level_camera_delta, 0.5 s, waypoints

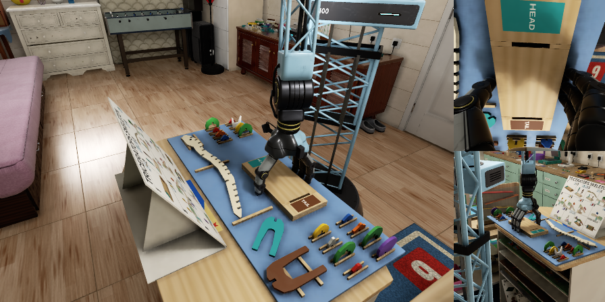R 160 531 632, 1 100 0, 89 -1 46, 131, tips 0 -78 176, 30 76 178, 0 76 178, -30 76 179. Base. Camera 1348, 0 56 83, 100 1 0

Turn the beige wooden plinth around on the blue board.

R500499500500500500488t500506500i500494500m500494500r500497500 B500500500
